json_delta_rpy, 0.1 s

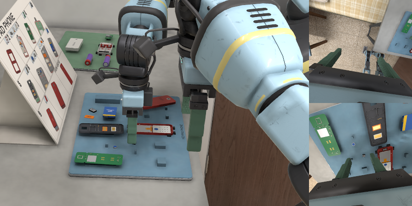R 472 -64 848, -2 0 -100, -1 -100 0, 57. L 381 300 1076, 0 0 -100, 0 -100 0, 110. Base. Camera 479 1017 1467, -5 -89 -45, -100 2 6

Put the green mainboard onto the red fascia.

{"right": {"position": {"x": 14.4, "y": 15.8, "z": -0.1}}}
